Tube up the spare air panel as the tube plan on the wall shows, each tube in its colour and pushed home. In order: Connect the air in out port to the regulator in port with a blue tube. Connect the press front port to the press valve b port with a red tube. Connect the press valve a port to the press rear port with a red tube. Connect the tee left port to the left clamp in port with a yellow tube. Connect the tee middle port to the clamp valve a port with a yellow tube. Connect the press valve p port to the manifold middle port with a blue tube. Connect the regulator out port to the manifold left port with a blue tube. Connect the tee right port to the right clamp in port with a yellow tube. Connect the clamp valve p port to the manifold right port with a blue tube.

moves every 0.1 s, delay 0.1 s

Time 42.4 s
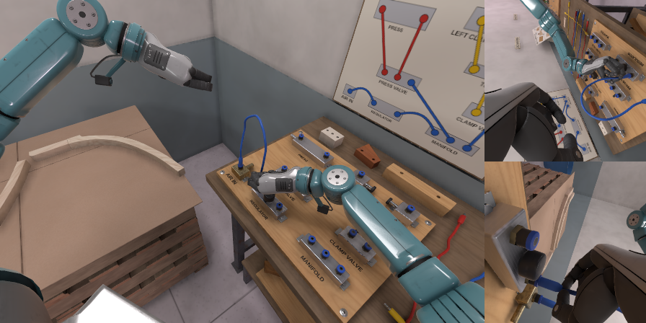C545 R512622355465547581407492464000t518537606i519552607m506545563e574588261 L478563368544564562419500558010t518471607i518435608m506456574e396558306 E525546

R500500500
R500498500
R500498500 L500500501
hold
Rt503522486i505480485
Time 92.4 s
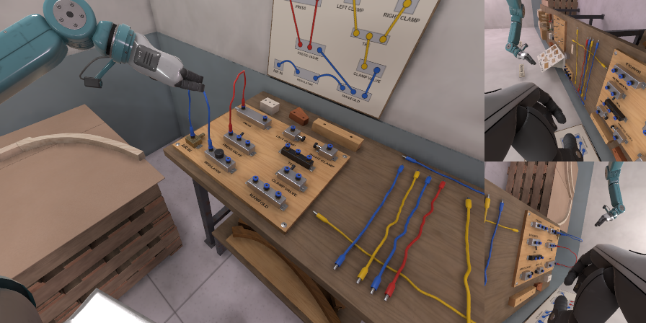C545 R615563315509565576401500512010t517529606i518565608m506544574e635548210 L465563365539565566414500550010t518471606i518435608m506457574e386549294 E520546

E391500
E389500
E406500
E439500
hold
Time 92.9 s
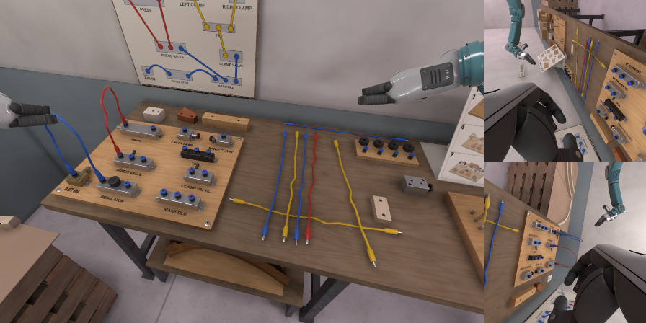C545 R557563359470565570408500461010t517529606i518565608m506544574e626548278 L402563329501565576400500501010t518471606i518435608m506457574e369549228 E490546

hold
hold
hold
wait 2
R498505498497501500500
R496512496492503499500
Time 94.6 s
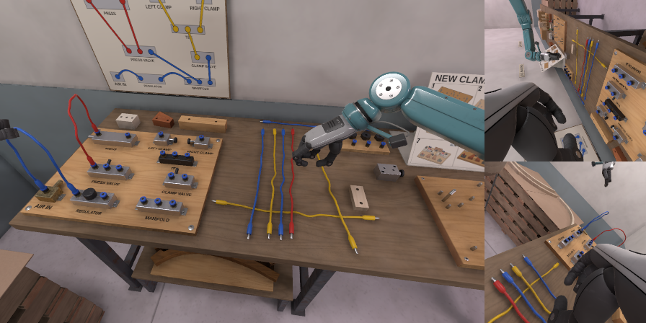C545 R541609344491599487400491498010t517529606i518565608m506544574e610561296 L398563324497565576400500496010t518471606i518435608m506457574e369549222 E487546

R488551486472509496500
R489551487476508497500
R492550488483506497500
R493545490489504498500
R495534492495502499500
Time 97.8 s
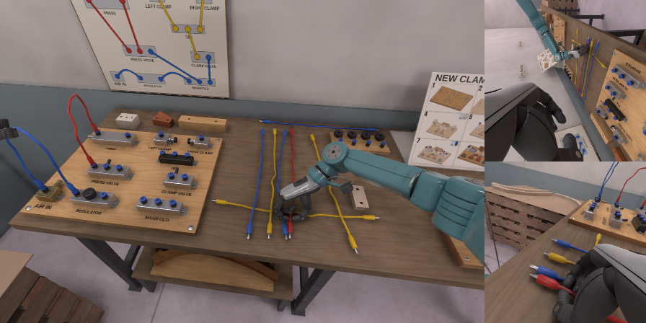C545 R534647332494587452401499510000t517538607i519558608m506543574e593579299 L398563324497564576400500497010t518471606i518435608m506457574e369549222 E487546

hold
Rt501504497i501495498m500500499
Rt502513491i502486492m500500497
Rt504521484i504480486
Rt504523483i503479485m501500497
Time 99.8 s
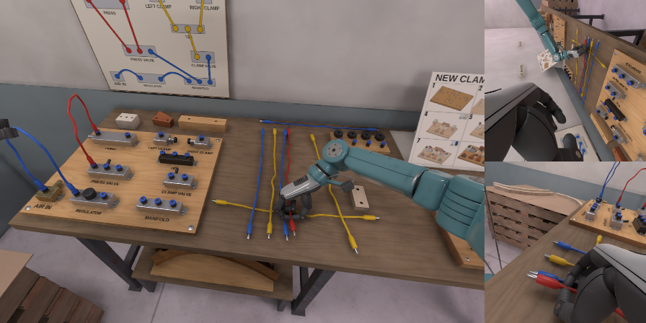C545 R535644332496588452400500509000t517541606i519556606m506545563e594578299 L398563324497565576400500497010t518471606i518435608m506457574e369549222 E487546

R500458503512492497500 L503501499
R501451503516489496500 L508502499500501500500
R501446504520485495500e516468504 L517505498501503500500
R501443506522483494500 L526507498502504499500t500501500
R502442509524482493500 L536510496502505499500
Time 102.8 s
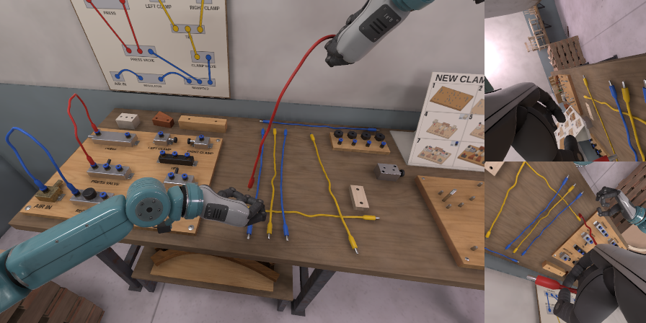C545 R544537364490530595447579469000t517540606i519556606m506545563e612536298 L505608324547547574415500553013t518473606i518433608m506457574e406586261 E487546

hold
hold
hold
hold
hold
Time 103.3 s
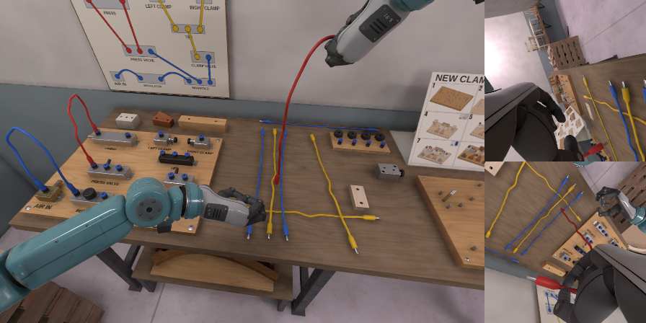C545 R544537364490531595447579469000t517540606i519556606m506545563e612536298 L505608324547547574415500553013t518473606i518433608m506457574e406586261 E487546

hold
hold
hold
hold
hold
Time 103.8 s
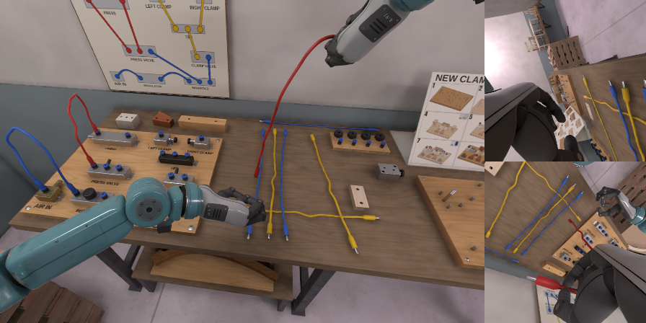C545 R544537364490531595447579469000t517540606i519556606m506545563e612536298 L505608324547547574415500553013t518473606i518433608m506457574e406586261 E487546

hold
hold
hold
hold
hold
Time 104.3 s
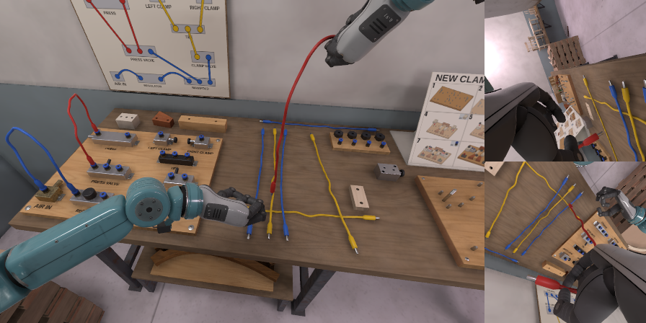C545 R544537364490530595447579469000t517540606i519556606m506545563e612536298 L505608324547547574415500553013t518473606i518433608m506457574e406586261 E487546

hold
hold
hold
hold
hold
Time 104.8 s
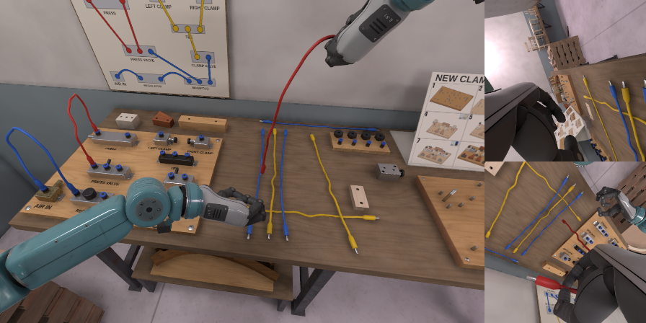C545 R544537364490531595447579469000t517540606i519556606m506545563e612536298 L505608324547547574415500553013t518473606i518433608m506457574e406586261 E487546

hold
hold
hold
hold
hold
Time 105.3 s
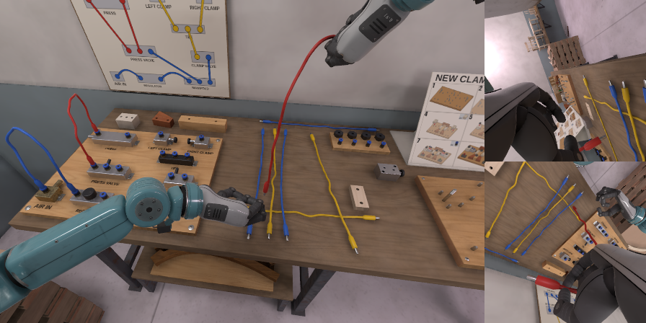C545 R544537364490531595447579469000t517540606i519556606m506545563e612536298 L505608324547547574415500553013t518473606i518433608m506457574e406586261 E487546

hold
hold
hold
hold
hold
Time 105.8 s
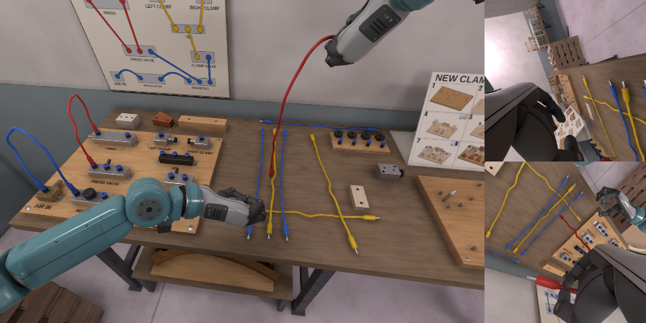C545 R544537364490531595447579469000t517540606i519556606m506545563e612536298 L505608324547547574415500553013t518473606i518433608m506457574e406586261 E487546

hold
hold
hold
hold
hold
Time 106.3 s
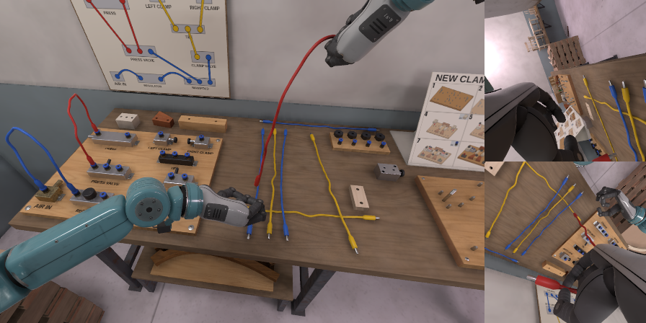C545 R544537364490531595447579469000t517540606i519556606m506545563e612536298 L505608324547547574415500553013t518473606i518433608m506457574e406586261 E487546

hold
hold
hold
hold
hold
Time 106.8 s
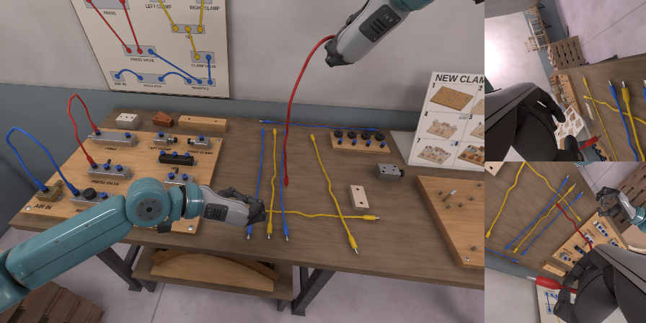C545 R544537364490531595447579469000t517540606i519556606m506545563e612536298 L505608324547547574415500553013t518473606i518433608m506457574e406586261 E487546

hold
hold
hold
hold
hold
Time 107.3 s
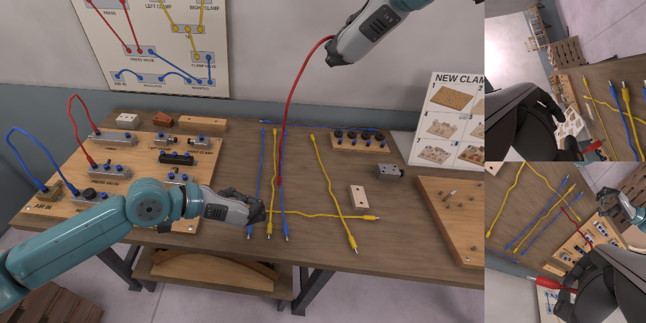C545 R544537364490531595447579469000t517540606i519556606m506545563e612536298 L505608324547547574415500553013t518473606i518433608m506457574e406586261 E487546

hold
hold
hold
hold
hold
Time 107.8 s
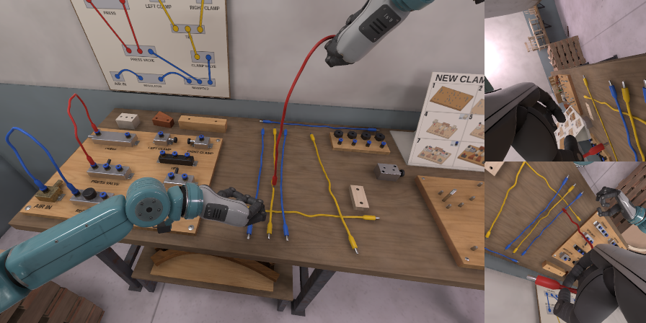C545 R544537364490531595447579469000t517540606i519556606m506545563e612536298 L505608324547547574415500553013t518473606i518433608m506457574e406586261 E487546

hold
hold
hold
hold
hold
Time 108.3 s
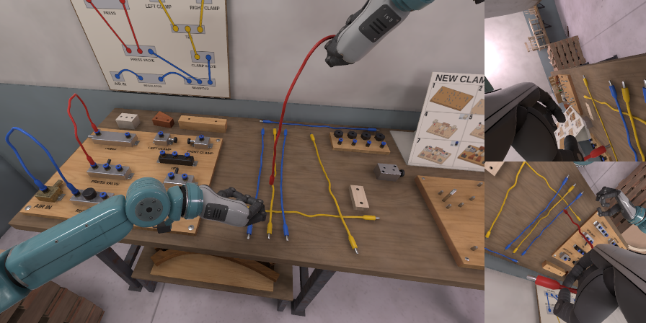C545 R544537364490531595447579469000t517540606i519556606m506545563e612536298 L505608324547547574415500553013t518473606i518433608m506457574e406586261 E487546

hold
hold
hold
hold
hold
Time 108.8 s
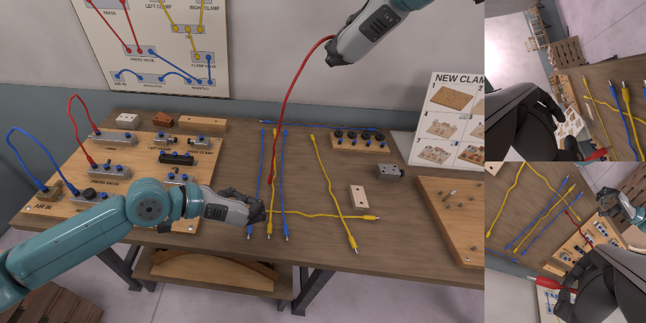C545 R544537364490530595447579469000t517540606i519556606m506545563e612536298 L505608324547547574415500553013t518473606i518433608m506457574e406586261 E487546

hold
L501500501
L503501505
L507502511500500501500
L513504521499500503500
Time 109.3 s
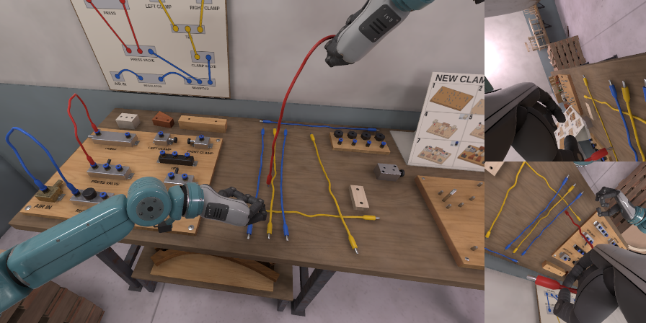C545 R544537364490530595447579469000t517540606i519556606m506545563e612536298 L506609326547547574415500553013t518473606i518433608m506457574e408586263 E487546

L519505529498500504500
L521505534497500503500
L520505532498500503500
L515503524499500502500
L510502515
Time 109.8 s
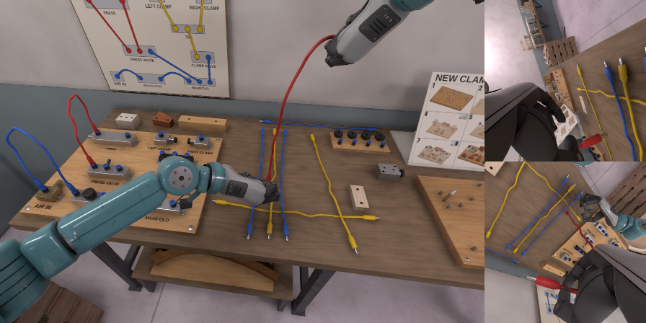C545 R544537364490531595447579469000t517540606i519556606m506545563e612535298 L515611341545553572416497554013t518473606i518433608m506457574e423583273 E487546

L504501507
L502500502500500501500
hold
L500500500
hold
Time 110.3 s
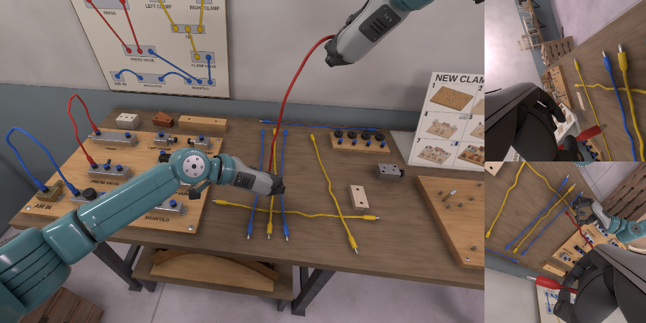C545 R544537364490530595447579469000t517540606i519556606m506545563e612536298 L517611344544553572416496554013t518473606i518433608m506457574e426582275 E487546

hold
L500503504501500498500t500499500i500501500
L501505508503499497500t500497500i500503500
L503505512503499497500t500497499i500503499
L505504513503500498500t500492497i501507497m500500497
L505503511t500498500i500502500m499500500
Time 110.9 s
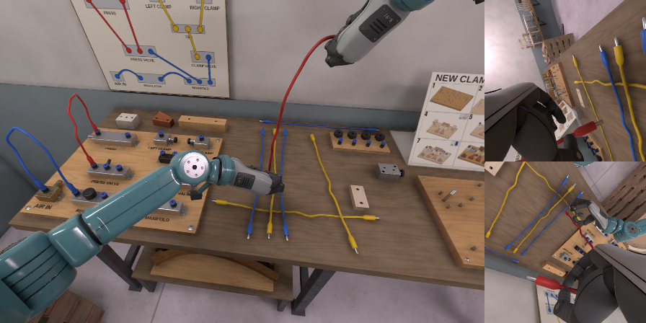C545 R544537364490531595447579469000t517540606i519556606m506545563e612536298 L518613348545549574415498553009t518471606i518436607m506457574e430584274 E487546

L504501507t500496499i501505499m500500499
L502499504t500503502i500500502m500500502
Lt500498501i500504501
Lt500498501i500503501
Lt500496500i500505500
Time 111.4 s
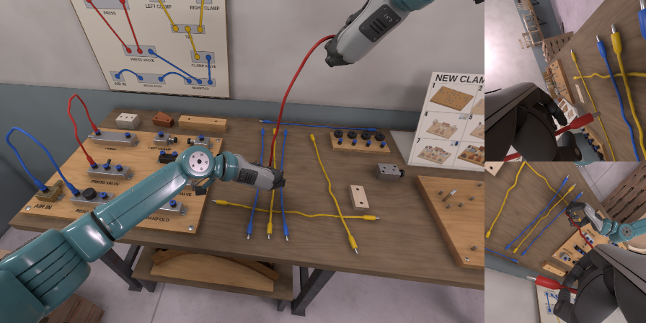C545 R544537364490530595447579469000t517540606i519556606m506545563e612536298 L519613350546548575416497554003t518467607i518441608m506457574e432584275 E487546

Lt500496500i501505500
Li501505500
Li501505500
Lt500497499i501505499
Lt500496499i501506498
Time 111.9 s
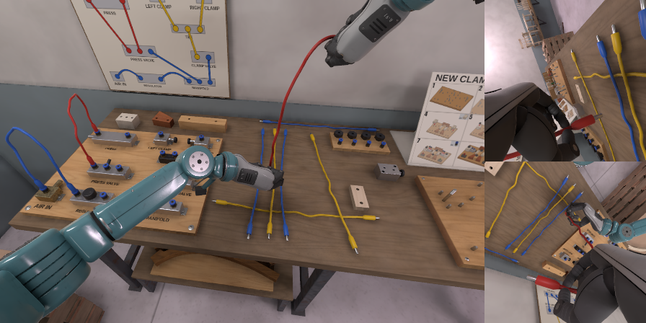C545 R544537364490531595447579469000t517540606i519556606m506545563e612536298 L519613350546548575416497554000t518464607i519446609m506457574e432584275 E487546

Lt500495497i500506497m500500499
Lt501485491i502514490m500500497
Lt503477484i505521483
Lt503475482i505522481m500500497
Lt503476483i505522482m500500497
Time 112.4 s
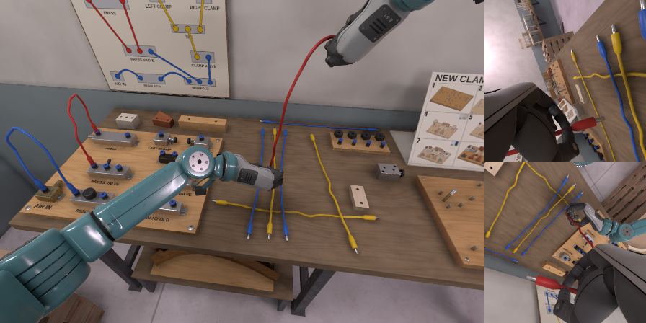C545 R544537364490531595447579469000t517540606i519556606m506545563e612536298 L519613350546548575416497554000t518463606i519448608m506457572e432584275 E487546

L499495500500499499500t503479485i505520484m500500497
L499489500500498499500t502482489i504517488m500500497
L497479500500497500500t501486491i503513491m500500497e488489505
L497469499500496500500t500489494i502511494m500500497e484483508
L495457499500494500500m500500497
